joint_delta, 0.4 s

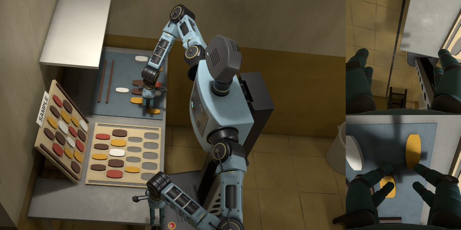R joints 51 94 -100 132 53 -54 -26, 242 -343 62, 0 0 -100, 22 97 0, 34, tips 19 -25 131, 19 25 131, -19 25 131, -19 -25 131. L joints 36 80 -55 136 -110 83 -35, 322 271 171, 0 0 -100, 0 -100 0, 112, tips 19 66 131, 19 -66 131, -19 -66 131, -19 66 131. Torso joints 799. Base. Camera 524 830 1628, -20 -55 -81, -97 20 11

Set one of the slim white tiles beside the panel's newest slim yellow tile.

R480633441440553641319499i500500500m500500500r500500500 L500498500499499501500500 B500500500
